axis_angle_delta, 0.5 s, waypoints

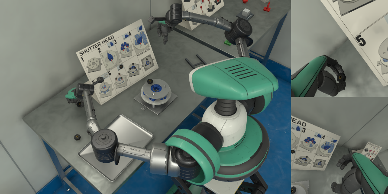R 527 -239 301, -1 0 -100, 82 -57 -1, 46, tips 15 17 124, 24 77 125, 6 77 125, -10 40 66, -21 39 60. L 712 186 41, 1 2 -100, -100 3 -1, 20, tips 15 -28 124, 24 -63 125, 7 -64 125, -10 -41 58, -22 -41 53. Base. Camera -148 669 1152, 43 -50 -75, -75 -66 0

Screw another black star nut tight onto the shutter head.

right position: 0.0 0.0 0.0; gripper: 4.6; thumb: 0.0 0.0 0.0; index: 0.0 0.0 0.0; middle: 0.0 0.0 0.0; ring: 0.0 0.0 0.0; little: 0.0 0.0 0.0
left position: -10.3 -4.5 4.5; rotation: -0.06 -0.01 1.00 5.7; gripper: 0.6; thumb: 0.1 -1.3 -0.3; index: -0.1 0.6 -0.2; middle: 0.0 0.6 -0.2; ring: 0.0 -0.2 -0.2; little: 0.0 -0.1 -0.2
base: 0.0 0.0 0.0
